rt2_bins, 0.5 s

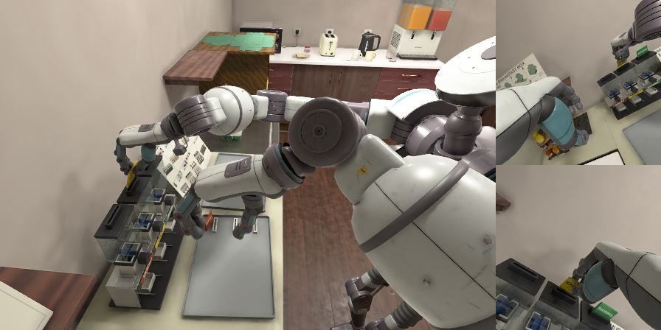R 931 -154 395, 36 -14 -92, 90 -23 38, 0, tips 22 47 152, 34 65 154, 9 66 153. L 716 187 492, 16 -3 -99, -97 20 -16, 50, tips 21 -23 153, 34 -93 154, 9 -93 154. Base. Camera 727 517 867, -15 -79 -59, -98 18 1

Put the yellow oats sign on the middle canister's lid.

0 128 128 126 127 127 129 255 128 128 128 128 128 128 128 128 128 128 128 128 128 128 128 149 128 128 128 128 128 128 128 128 128 128 128 128
